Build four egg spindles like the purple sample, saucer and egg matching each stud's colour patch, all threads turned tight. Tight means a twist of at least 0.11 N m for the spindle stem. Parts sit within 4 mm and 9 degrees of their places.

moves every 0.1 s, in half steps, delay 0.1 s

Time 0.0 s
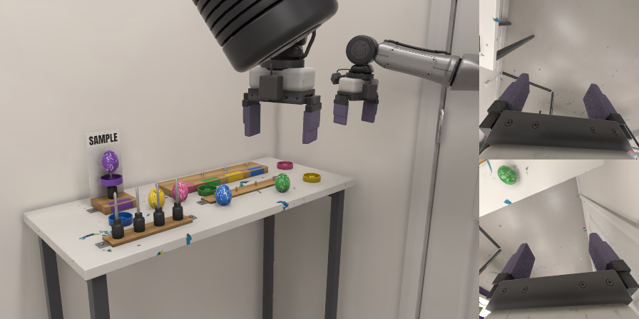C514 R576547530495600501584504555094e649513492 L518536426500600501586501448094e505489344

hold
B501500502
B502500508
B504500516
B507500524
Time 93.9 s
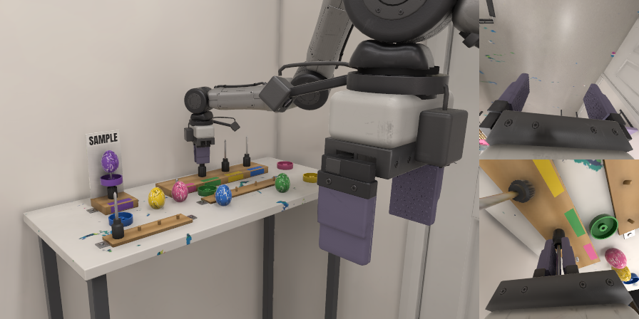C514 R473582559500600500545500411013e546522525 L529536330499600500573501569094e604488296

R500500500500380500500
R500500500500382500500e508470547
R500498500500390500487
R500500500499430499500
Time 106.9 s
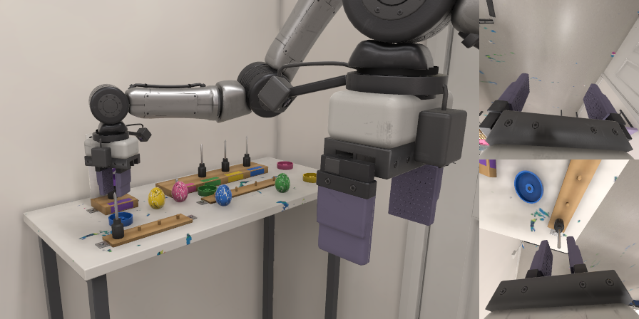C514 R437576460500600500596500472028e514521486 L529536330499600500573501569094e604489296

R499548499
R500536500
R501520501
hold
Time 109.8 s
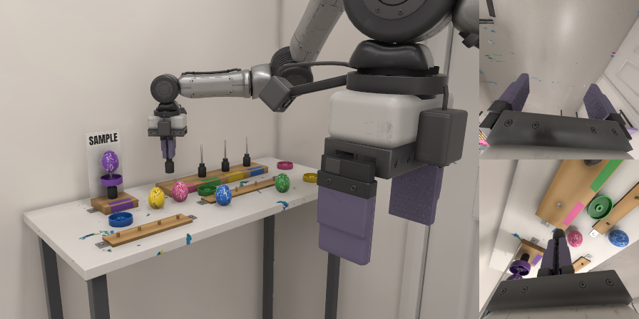C514 R454572536500600500600500495005e534514533 L529536330499600500573501569094e604489296

R507516531
hold
hold
hold
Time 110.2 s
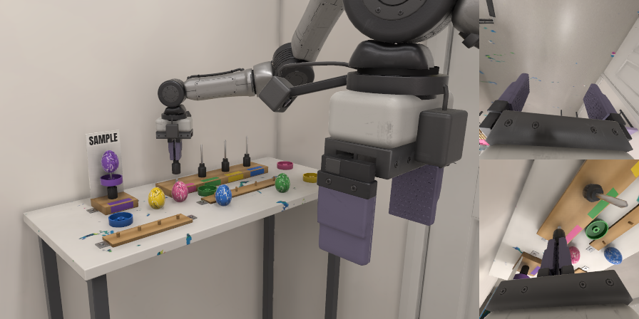C514 R456575544500600500600500498005e535512536 L529536330499600500573501569094e604489296

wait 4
R499502499
R499508499
R500512500
R500512500
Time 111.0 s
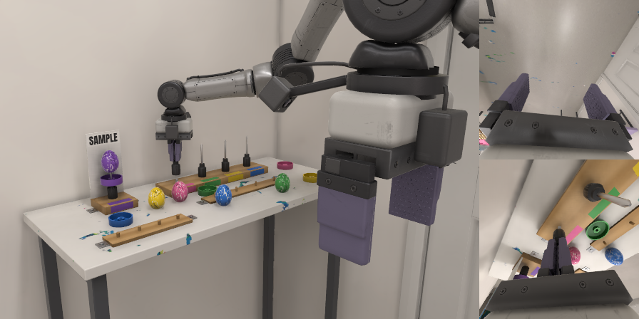C514 R456577544500600500600500498005e535513536 L529536330499600500573501569094e604489296

R500510500
R500510500
R501512499
R501512499
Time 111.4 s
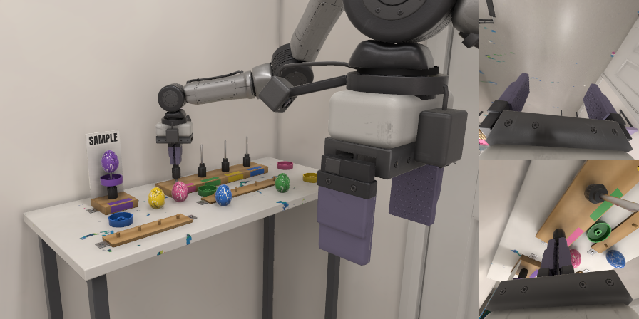C514 R456579544500600500600500498005e534513535 L529536330499600500573501569094e604489296

R500510500
R500510500
R500512500
R500512500
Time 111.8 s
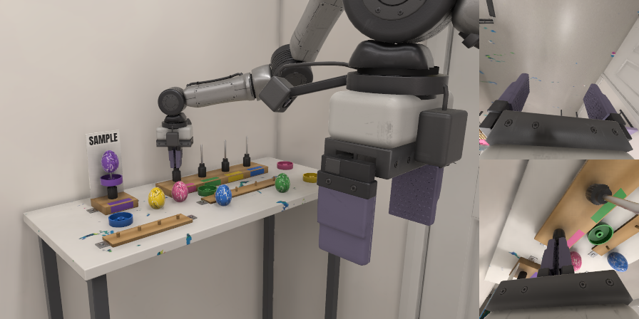C514 R456581544500600500600500498005e534513534 L529536330499600500573501569094e604489296

R500500500
hold
hold
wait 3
R499500499500548500500
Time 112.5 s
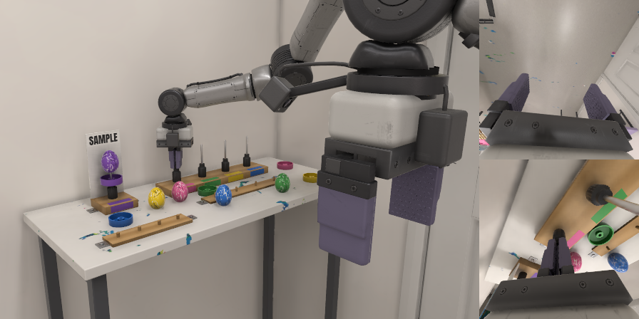C514 R456581544500600500600500498005e534513534 L529536330499600500573501569094e604489296

R499500499500598500500
R497500497500618500500 L499500499
R499500499500620500500e495528450
R499500499500620500500
